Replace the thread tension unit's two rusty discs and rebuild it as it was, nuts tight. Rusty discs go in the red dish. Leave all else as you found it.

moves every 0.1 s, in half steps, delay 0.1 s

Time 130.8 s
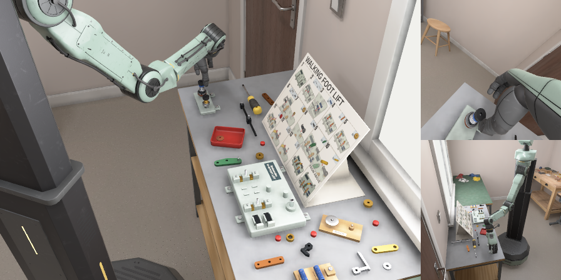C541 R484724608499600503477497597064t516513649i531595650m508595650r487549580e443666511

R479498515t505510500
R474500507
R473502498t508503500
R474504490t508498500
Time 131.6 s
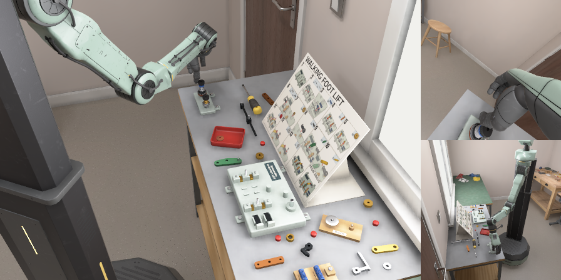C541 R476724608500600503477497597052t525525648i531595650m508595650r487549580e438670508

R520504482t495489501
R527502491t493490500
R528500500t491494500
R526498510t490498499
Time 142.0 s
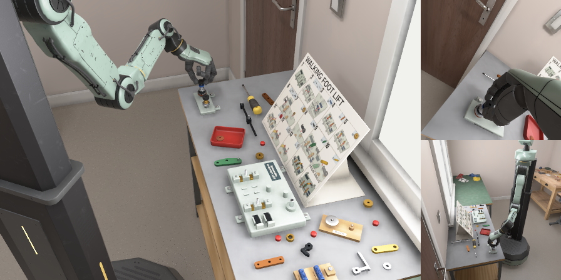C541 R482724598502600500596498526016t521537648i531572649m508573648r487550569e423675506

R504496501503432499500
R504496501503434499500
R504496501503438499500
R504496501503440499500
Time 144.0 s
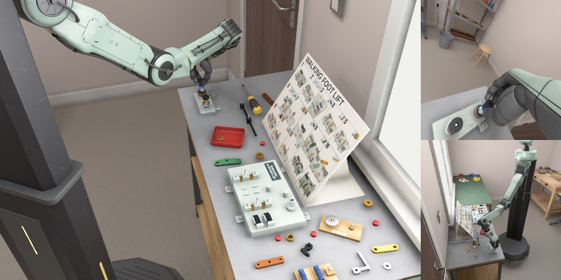C541 R482723598498600502425497566016t518538648i531573649m508574649r487551567e453658517

R499500502500480500500
R499500502500460500500t502512497
R500498500500454500500
R501498503500464500500
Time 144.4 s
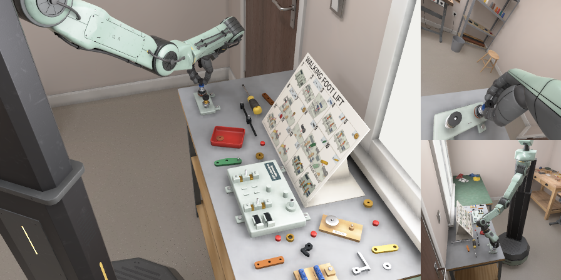C541 R482723598498600502412497547016t519539648i531573649m508574649r487551567e458649524

R501498503500476500500
R499498502500488500500
R499498502
hold
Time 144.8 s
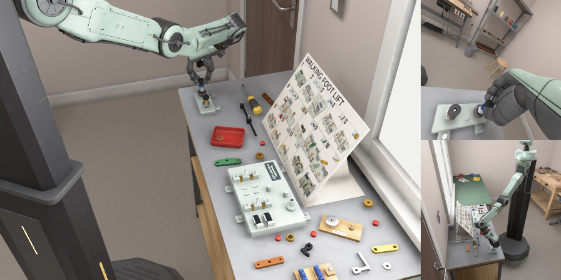C541 R482722598497600502407497537016t520539648i531573649m508574649r487551567e461642528

hold
R500482500
R503464499500502500500
R510468497498514499500
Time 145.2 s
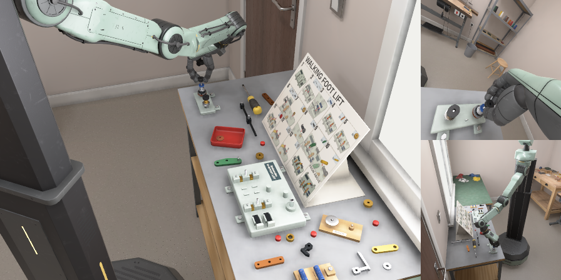C541 R483718598497600502407497537016t520539648i531573649m508574649r487551567e460645527

R518480498498528499500
R519492497499544502500
R518498498502556501500
R518502498500562500500
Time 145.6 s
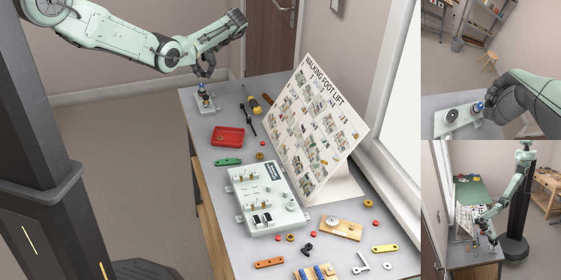C541 R486716598498600502423497564016t520539648i531573649m508574649r487551567e456654518

R522504498500564500500
R525506497500566500500
R525506497500566500500
R527506498501564498500
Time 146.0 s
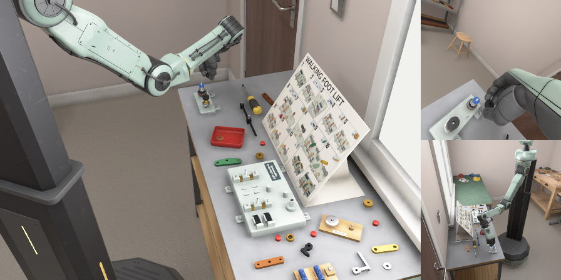C541 R492717598498600502463498593016t520539648i531573649m508574649r487551567e449665508

R527504498501564498500
R524506499501566498500
R522506498501564498500
R520510499501560498500t501511497i498495498m499494498
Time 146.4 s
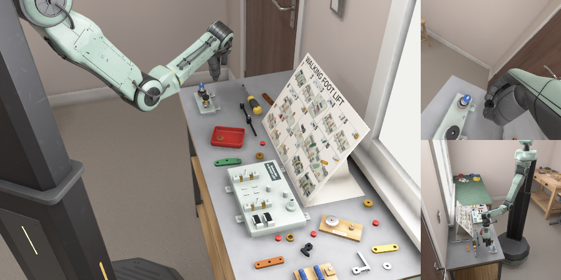C541 R497718597500600503511497599016t520539648i531573649m508574649r487551567e441672502

R517514500501554498500
R511532500500534500500
R506550500
R504562500
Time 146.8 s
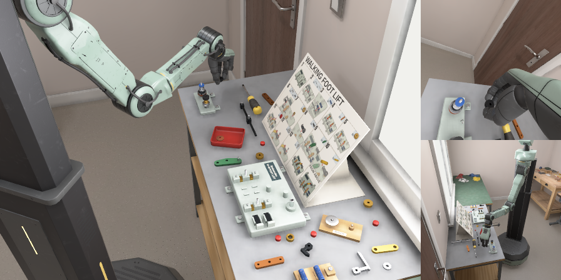C541 R500724597500600503537497593016t520539648i530573649m507574649r487551567e438674501

R502562501
R500558500
R498554499t501509498i499495499m500495498
R498540499t500503499i500498499m500498499
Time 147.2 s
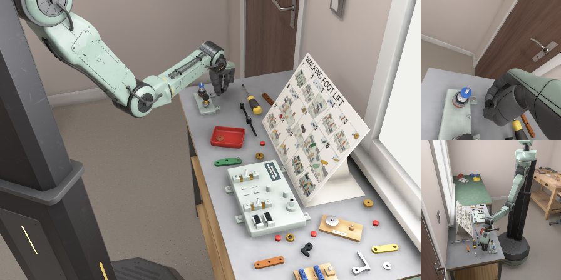C541 R500737597500600503537498593016t520539648i530573649m507574649r487551567e438673501

R500526500t500499500i500501500m500501500
hold
R500504500i500501500m500501500
Rt500499500i500501500m500501500
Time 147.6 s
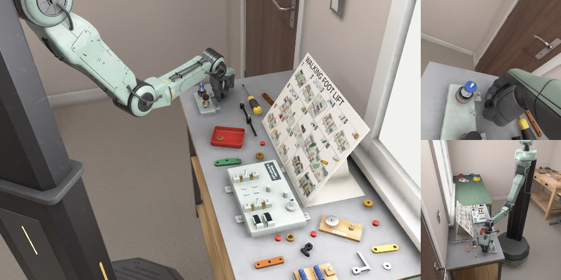C541 R500741597500600503537497593019t520537648i530575649m507575649r487551567e438673501

Rt500498500i500503500m500503500
Rt500495500i500505500m500505500
R500496500t500495500
R500480500t500494500i500501500m500502500
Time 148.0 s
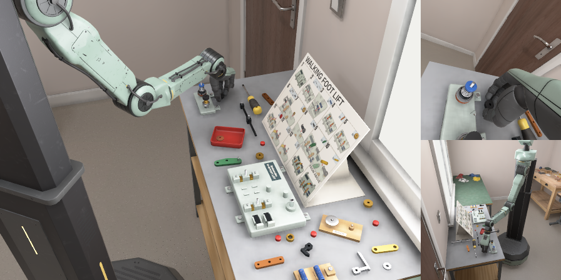C541 R500741597500600503537497593027t520534648i530579649m507580649r487551567e438673501

R500462500t500498500i500500501r500499503
R500446500i500501500r500497507
R500438500i500501500m501501500r500498509
R500434500i500501500r500498508
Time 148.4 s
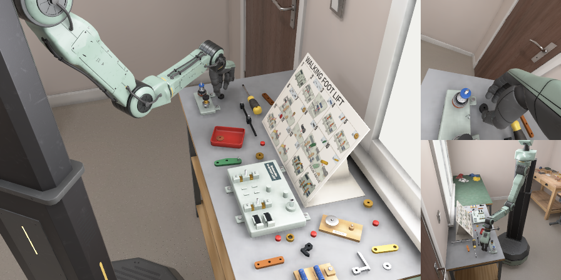C541 R500728597501600503537497593030t520531648i530580650m508581649r487549575e438674500

R494438500i500500501m501499500r500500506
R470452499t500502500i500499500m500499500
R444468501t500506499i500497499m500497499r500501500
R426486503t500499500i500499499m499500500r500500501
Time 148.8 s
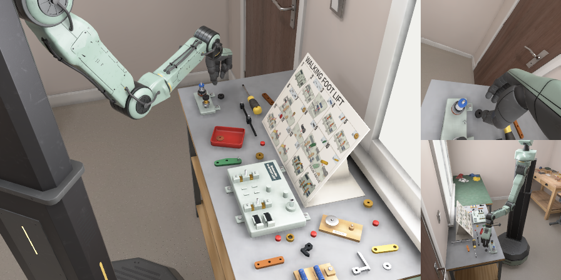C541 R494719597501600503537497593027t520533648i530579650m508580649r487549579e434675499

R426500503t500503500i500498500m500498500r500500499
R447516503t500498501i500501501m500501501r500499501
R474522500t500503500i500499500m500499500
R491514501t500498500i500502500m500501500r500500501
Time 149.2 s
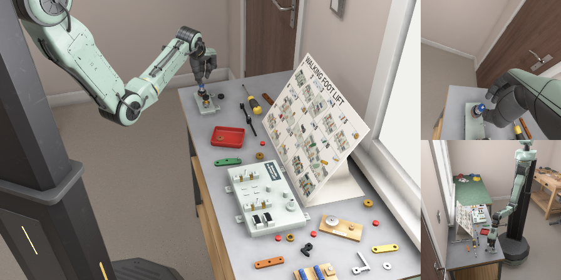C541 R482721598501600503537497593026t520534648i530578650m508579650r487548579e428678496

R498506499i500501500
hold
hold
hold
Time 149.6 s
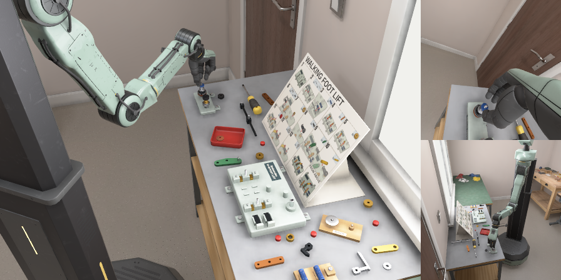C541 R482722598500600503537497593028t519533648i531580650m508580649r487548580e428678496

R502502501
R501512503
R499524502499500497500i500499500m500499500
R497526501i501500500m500501500
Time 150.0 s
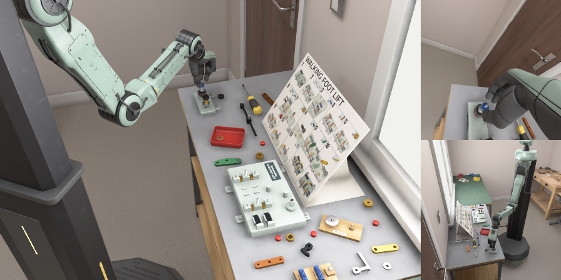C541 R482724598501600503537497593028t519532648i531579650m508579649r487548580e428678496

R498524499500500500500t500503500i500498500m500499500r500500499
R500514500t500500501i500499500r500500501
Rt500503500i500498500m500497500r500500501
Ri500498500m500499500r500500499
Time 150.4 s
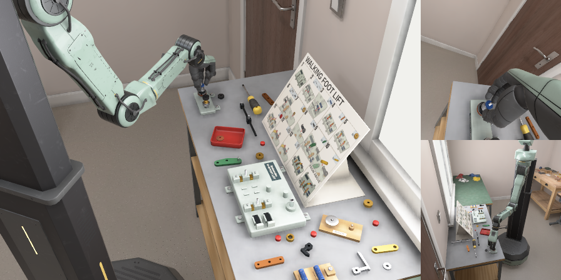C541 R482728598501600502537497593024t520534649i531578650m508578649r487548580e427678495

Rt500501500i500499500r500500499
Rt500503500i500496500m500497500
Rt500503500i500495500m500496500r500500501
Rt500504500i500495500m500496500
Rt500504500i500495500m500496500
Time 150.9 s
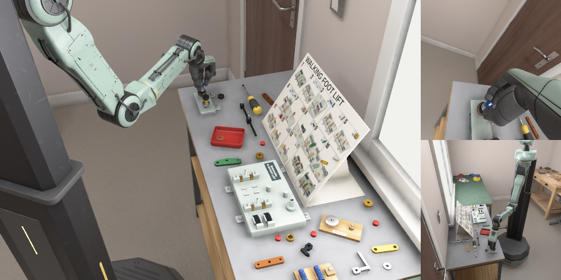C541 R482728598501600503537497593016t520538648i531573650m508574650r487548580e427678495

Ri500495500m500496500
Rt500498500i499500500m500496500
Rt500502499i499498499m500500499
Rt500506498i499498499m500499499r500500497
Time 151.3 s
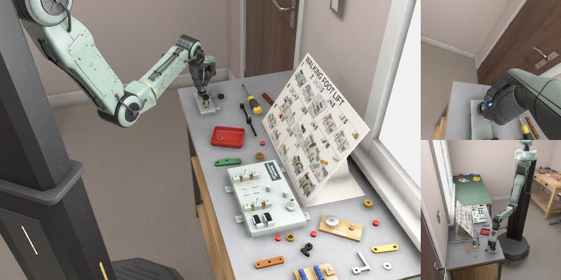C541 R482728598501600503537497593015t520537649i531571650m508571650r487548580e427678495

Ri500497499r500500496
hold
Rr500500496
Rt501504499
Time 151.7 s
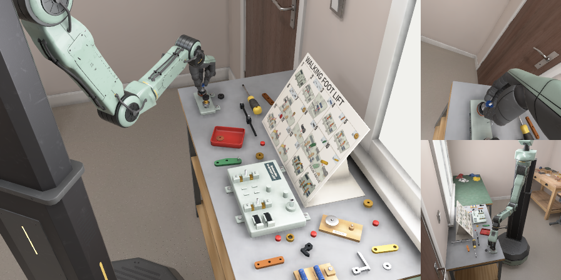C541 R482728598501600503537497593013t519539648i531571650m508572649r487549576e427678495

R500496500r500500497
R500482500r500501498
R500466500
R501450498
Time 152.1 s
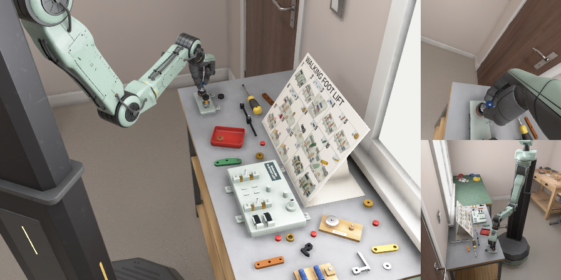C541 R482724598501600503537497593013t520539648i531571650m508572649r487549572e428678496

R502446490
R508464464
R513490439
R516506427
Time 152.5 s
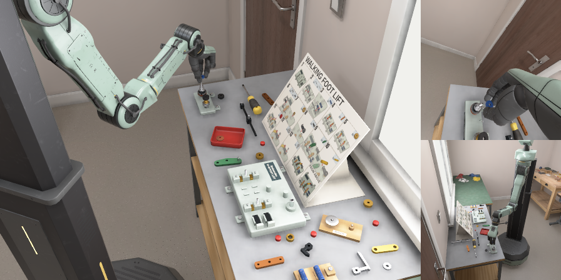C541 R484716591501600503537497593013t520539648i531571650m508572649r487550572e427679492

R516514427
R512520449
R507522472
R501516492i499497499r500501499
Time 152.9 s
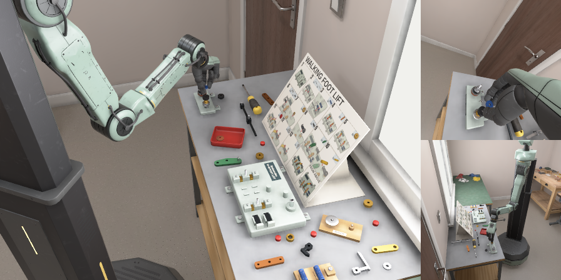C541 R486720579501600503537497593013t520539648i531571650m508572649r487550572e424682484

hold
R500500500
hold
hold
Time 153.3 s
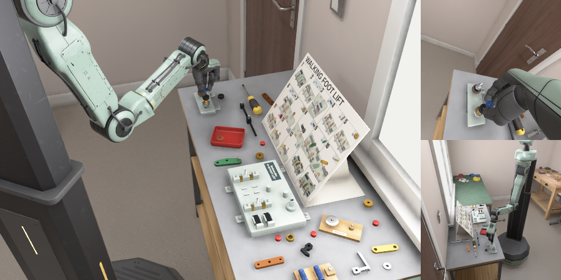C541 R486721579501600503537497593013t520539648i531571650m508572649r487551571e424682484

Rt500503500
Rr500499501
hold
R500502500i500498499
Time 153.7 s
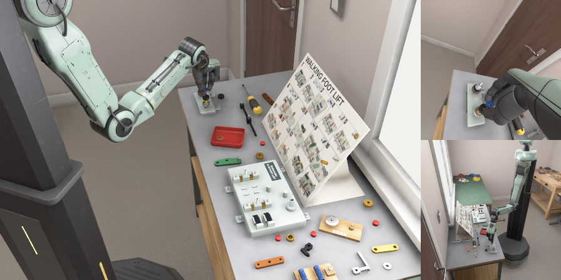C541 R486721579501600503537497593013t519539649i531570650m508572649r487550572e424682484

R500510500
R497520501
R497524501
R500524500t501503499m500499500r500500501
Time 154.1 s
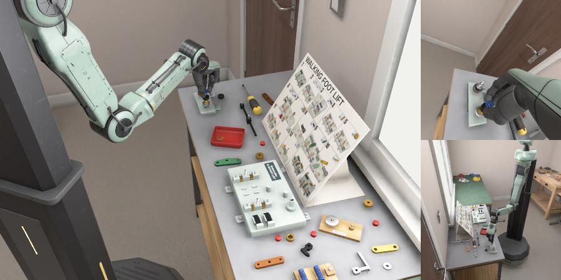C541 R486724579501600502537497593013t519539649i531571650m508572649r487550572e423682484

R500518500t500501500i500499500m500499500r500500501
R500512500t500499500i500501500m500501500r500500499
R500508500r500500499
Rt500499500i500502500m500502500
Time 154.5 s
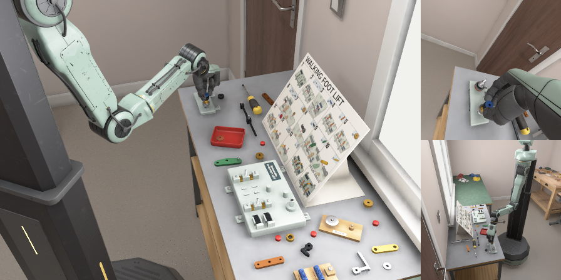C541 R486727579501600503537497593015t519537649i531571650m508572649r487550572e423682484

Rt500499500m500502500
R500504500t500497500i500504500m500504500
Rt500495500i500508500m500507500r500500503
R500496500t500495499r500499505
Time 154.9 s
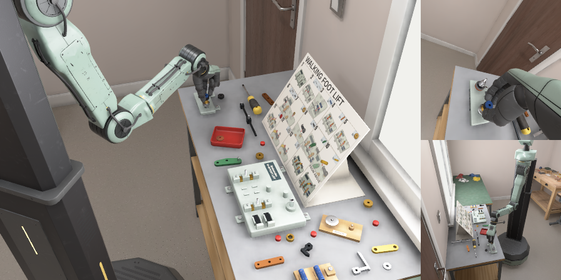C541 R486727579501600502537497593023t519534649i531576650m508577649r487549572e423682483

R500480500t500498499i500504500m500503500r500499506
R499466504t500502500i500499500m500499500
R497460514r500500503
R495462530
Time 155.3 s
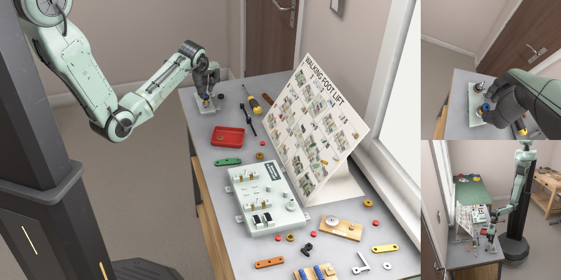C541 R486721580501600503537497593027t519533649i531579650m508579649r487548578e424682485

R489478556
R487496572
R485510570
R488516553
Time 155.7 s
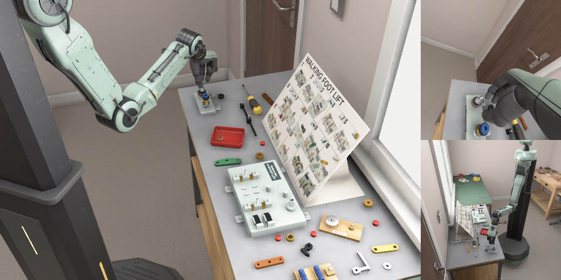C541 R483719594501600502537498593025t519534649i531578650m508579649r487549579e427679494

R493522528
R499522508
hold
R500504500
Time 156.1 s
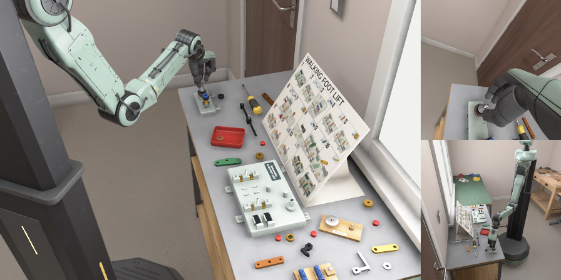C541 R482723598501600502537498593025t519534649i531578650m508579649r487549579e428678496

hold
hold
hold
R500514500
R497528501t500502500i500499500m500499500
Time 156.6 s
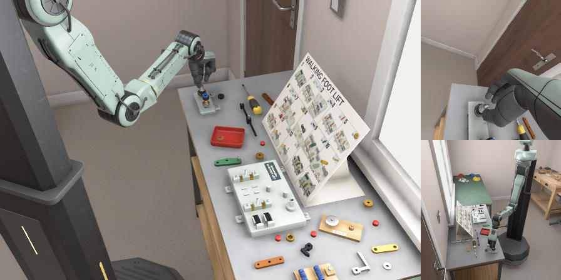C541 R482724598501600503537497593025t519534649i531578650m508579649r487549579e428678496

R497532501t500501500i499500500m500501500
R500526500t500505499i499498500m500499500r500500499
R500516500t500501500i500499500r500500501
Ri500501500m500501500
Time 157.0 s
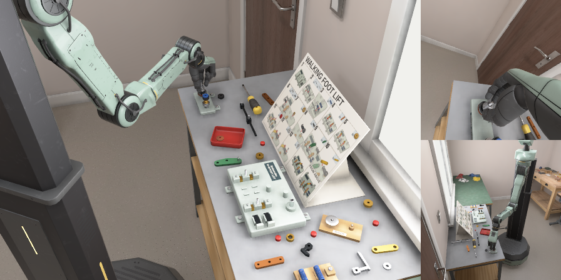C541 R482730598501600502537497593022t520537648i530577650m508578649r487549579e427678495

Rt500503500i500499500m500499500r500500499
Rt500501500r500500499
Rt500504500i500496500m500496500r500499500
Rt500504500i500496500m500496500r500500501
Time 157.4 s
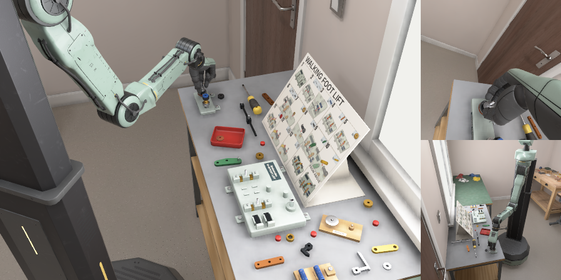C541 R482730598501600503537497593019t520538649i530576650m508577649r487548579e427678495

Ri500496500m500496500
Rt500499500i500496500m500496500
Rt500499500i500495500m500496500
Ri501500500m500496500
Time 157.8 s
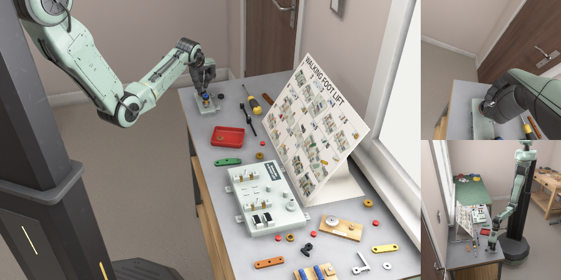C541 R482730598501600503537497593013t520539649i531571650m508572650r487548580e427678495

Rt500501500i500499500m500501500
Rt500506498i500499499m500500499r500500498
Rr500500496
Rt500505499m500498500
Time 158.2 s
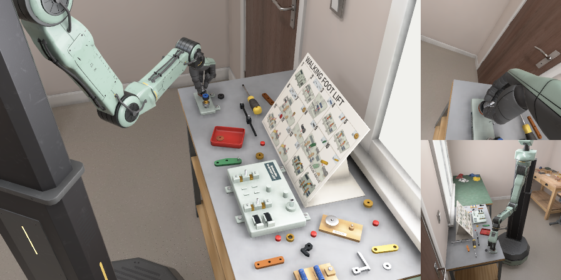C541 R482730598501600503537497593011t520541648i531570650m508572649r487549578e427678495

Rt500503500i499498500m500498500r500500496
Rr500501497
Rt500503499
hold
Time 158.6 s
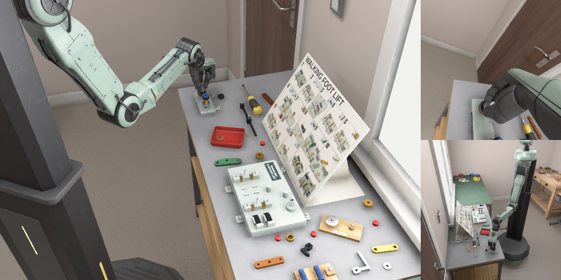C541 R482730598501600503537497593011t520541649i531570650m508572650r487549574e427678495

R500498500
R500482500
R500462500
R500444500
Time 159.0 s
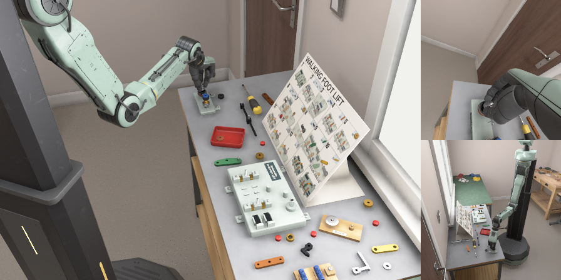C541 R482726598501600503537497593011t520541648i530570650m508572650r487550574e427678495

R505438498
R528452494t500504499m500498499r500500499
R556474490
R582494483m500497499r500500498
